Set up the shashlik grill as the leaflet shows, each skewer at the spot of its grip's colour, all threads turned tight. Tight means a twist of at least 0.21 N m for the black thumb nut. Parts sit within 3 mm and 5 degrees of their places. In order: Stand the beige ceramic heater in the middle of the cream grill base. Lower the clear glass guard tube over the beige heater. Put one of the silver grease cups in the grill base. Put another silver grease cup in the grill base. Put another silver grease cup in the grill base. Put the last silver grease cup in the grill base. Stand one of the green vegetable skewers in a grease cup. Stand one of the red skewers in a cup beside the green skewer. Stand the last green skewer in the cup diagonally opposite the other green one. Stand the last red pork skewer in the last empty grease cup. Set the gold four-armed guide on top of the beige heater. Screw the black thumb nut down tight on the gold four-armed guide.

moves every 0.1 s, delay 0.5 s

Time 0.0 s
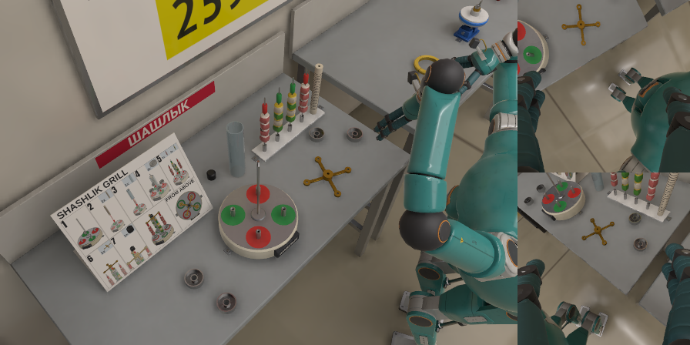C553 R639742513425565492502516599126t500425646i512574647m488574647e708758563 L589712442500595532597493521126t500575645i512426647m488426647e580701365

hold
R500497500 L501497500e497501503
R501490500e495493501 L502490499500500501500e492500509
R502482499500500501500e492485502 L503481499e491494512
R502475499e495479501 L503474499501500501500e495487512
R502471499501500501500e498473499 L503469499e499484512
R502473499e500475499 L502473499e501483509
R501475499e502477498 L501476500e503481505
R500477500e504478497 L501477500500500501500e505481503
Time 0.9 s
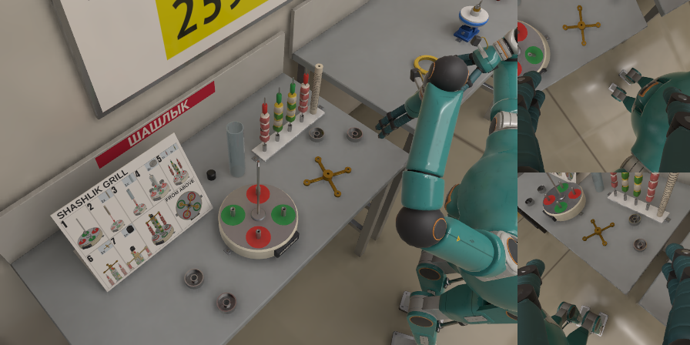C553 R639737513424565492502516599126t500425646i512574647m488574647e706754563 L590708442499595532598494521126t500575645i512426647m488426647e578700368

R500479500e506480497 L500479500e507481501
R499482500e506482497 L499482501500500500500e507484501
R498487501e505486496 L496488502499500499500e506489502
R496495502499500498500e504493497 L493497503499500498500e504496501
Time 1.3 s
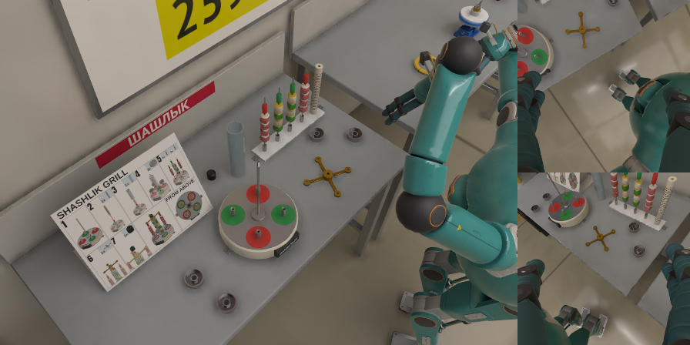C553 R640724512424564492502515599126t500425646i512574647m488574647e706743563 L591694442498595532598494521126t500575645i512426647m488426647e578693372

R496501502e501498498 L493503503499500498500
R497503501e499502500
hold
hold
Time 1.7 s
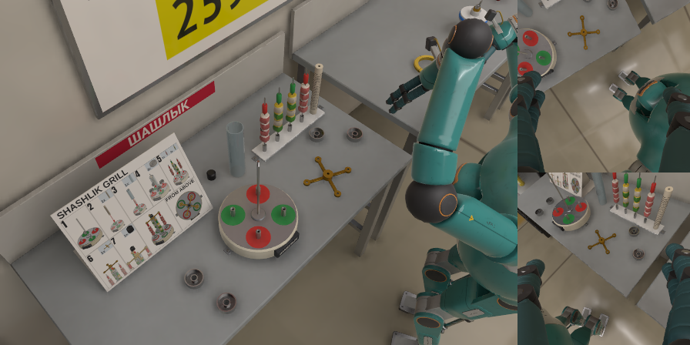C553 R640717512424564492502515599126t500425646i512574647m488574647e708735561 L591687442498595532598495521126t500575645i512426647m488426647e581686373

hold
L501499499 B502502499
B508506497
B516512493
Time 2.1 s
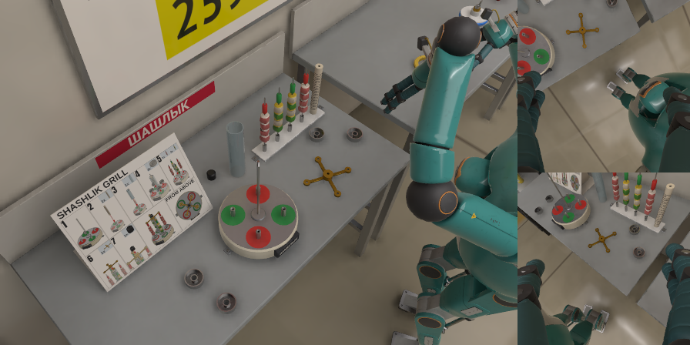C553 R638718513425566491502516599126t500425646i512574647m488574647e708735561 L589689443501595531597493521126t500575645i512426647m488426647e581687373

B525519489
B532525486
B537529484
B542532482
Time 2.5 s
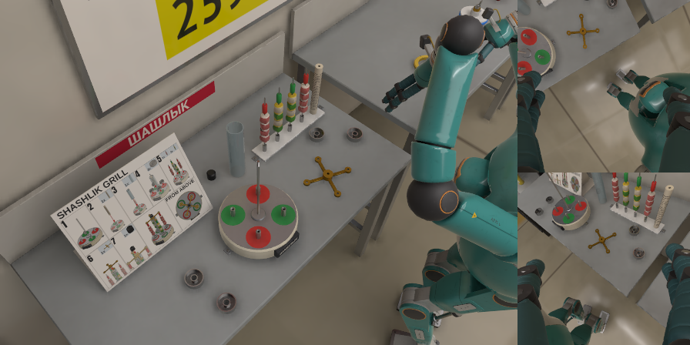C553 R638717513425565492503516599126t500425646i512574647m488574647e707735560 L589688443500595531598493521126t500575645i512426647m488426647e579686373

B545533481
B545533480
B543533481
B540531482
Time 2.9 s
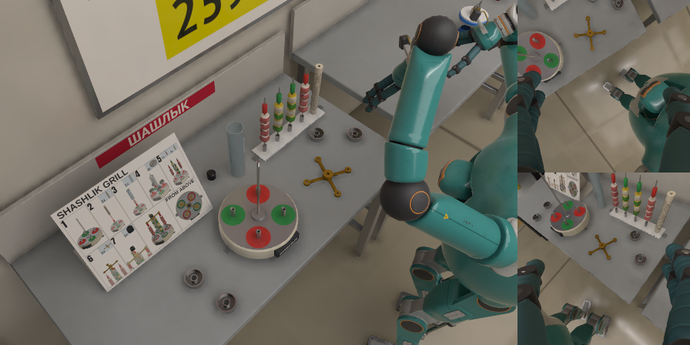C553 R625718510424565495507516599126t500425646i512574647m488574647e697735555 L573688442501595531598493517126t500575645i512426647m488426647e562686373

B535527485
B529522487
B522517490
B514511493
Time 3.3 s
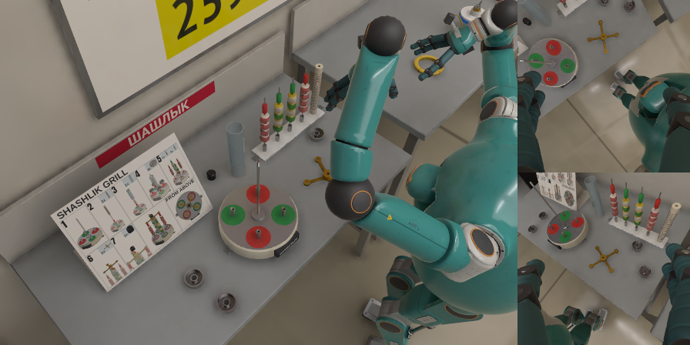C553 R607718507424565499512516598126t500425646i512574647m488574647e681735548 L550688442503595531599493511126t500575645i512426647m488426647e536686374

hold
hold
hold
hold
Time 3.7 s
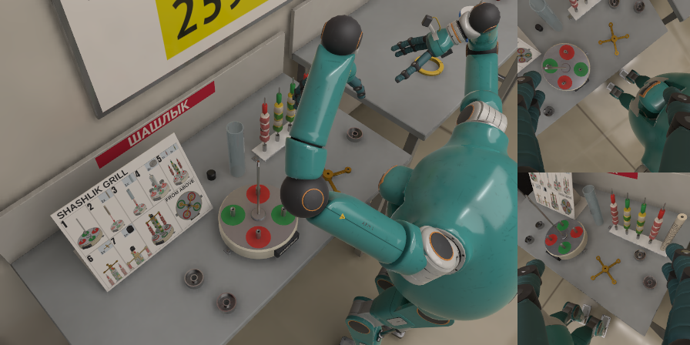C553 R594718506424565502516516597126t500425646i512574647m488574647e670735543 L535688443505595531599493507126t500575645i512426647m488426647e518686376

hold
hold
hold
hold
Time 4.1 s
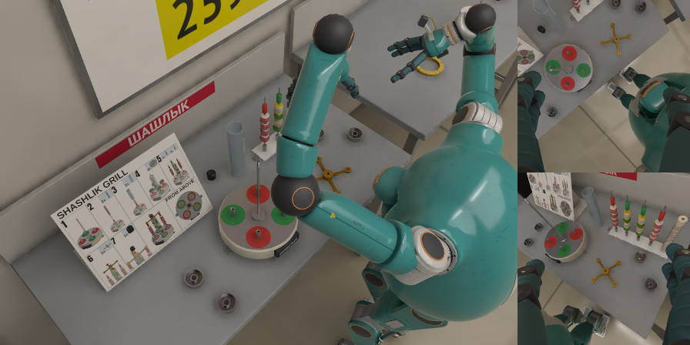C553 R594717506424565503517516597126t500425646i512574647m488574647e670735543 L535688443504595531600493507126t500575645i512426647m488426647e516686376

hold
hold
R494505508500500498500t500504500i500496500m500496500 L489505494503502500500e496502484
R488510518501501496500t500512500i500488500m500488500 L478510488506505501500e493505464
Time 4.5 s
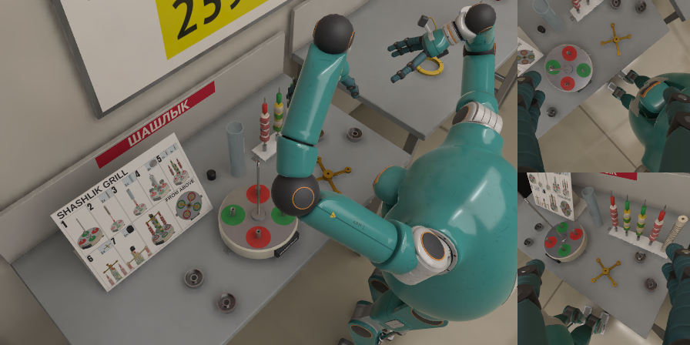C553 R594717506424565503517516597126t500425646i512574647m488574647e669735543 L534688443505595531600493507126t500575645i512426647m488426647e516686376

R481515526501501495500 L466516482510507501500e491512449
R477518532502501494500t500510499i500490499m500490499 L458518478512508500500e491520445
R475521537502501493500t500507499i500490499m500490499 L454520476513509500500e491528449
R476522539502502493500t500506500i500489500m500489500 L453520476513509500500e492533456
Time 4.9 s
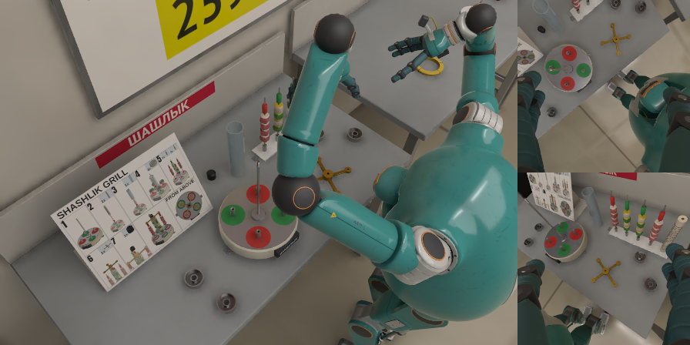C553 R593718507425566503517516597126t500426646i512573647m488573647e669736543 L533689443505595532600493505126t500575645i512426647m488426647e516686373

R477524539502502494500t500506500i500488500m500488500 L453520476513510499500e495533461
R479526539502502495500t500506500i500487500m500487500 L453521476513509499500
R481526537502502496500t500507500i500488500m500488500 L454521477513509499500
R481528537502501496500t500508500i500488500m500488500 L454524478513509498500
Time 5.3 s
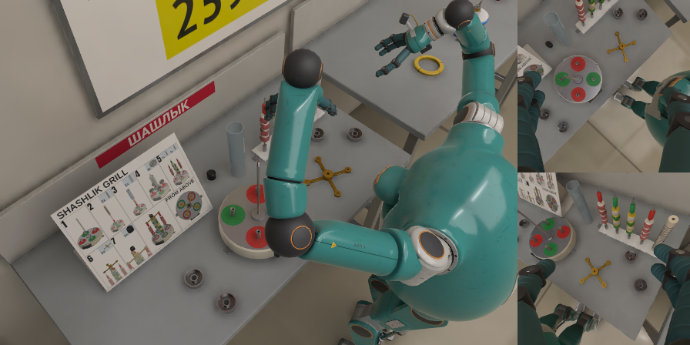C553 R584726520431572505519512597101t500440645i512558647m488558647e669737543 L516696434508588547600494493126t500575645i512426647m488426647e512695351

R482530536502501496500t500509500i500490500m500490500 L455527479513508498500
R483531536502501497500t500509500i500495500m500495500 L456529479513508498500
R484531535503501498500t500509500i500496500m500496500 L457530479513508498500
R484532534503501499500t500509500 L459532480512508497500
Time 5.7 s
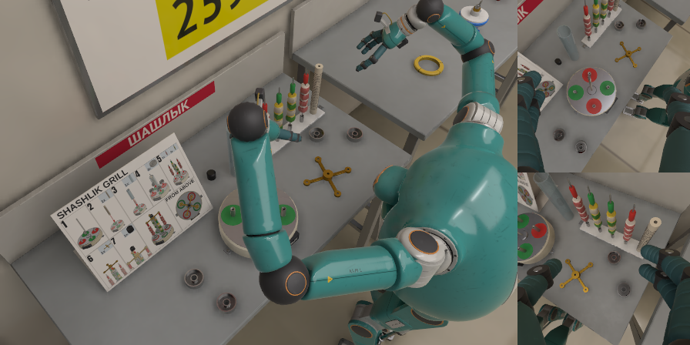C553 R575737537438578508523508597079t500447645i512543646m488543646e669738543 L496705424517577561598496478126t500575645i512426647m488426647e510708337

R484532533503501499500t500502500i500497500m500497500 L461534482512507496500
R485529530502501499500t500510499i500490499m500490499 L464532484511507497500
R488522522502501499500t500502500i500499500m500499500 L473526488508506498500
R492515515t500510499i500495499m500495499 L482519492505504498500
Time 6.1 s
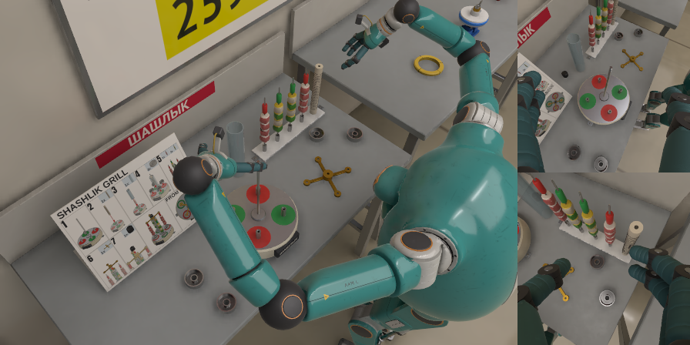C553 R567750553442580511524504597060t500457646i512535647m488535647e666741544 L477717415527563573594498466126t500575645i512426647m488426647e509720332

R496507507t500500501i500504500m500504500 L492509496
R499503502 L498503499501500500500
L500500500
Rt500499500
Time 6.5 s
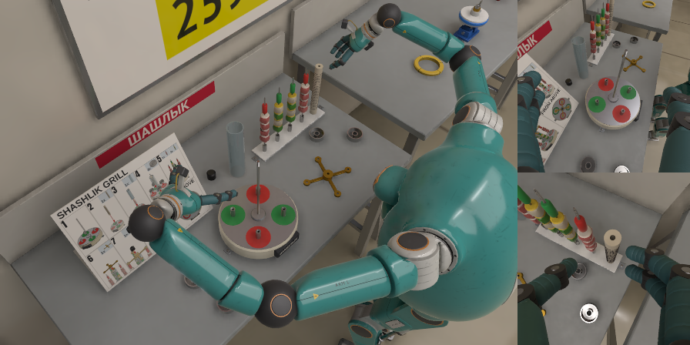C553 R561763565443581514525501597046t500466645i512529646m488529646e661747544 L463730408538549578590500456126t500575645i512426647m488426647e506728338

R499501500t500505499i500496500m500496500
R495508501t500507499
R490516502t500504500i500498501m500498501
R487522503t500506499i500496500m500496500e489515499
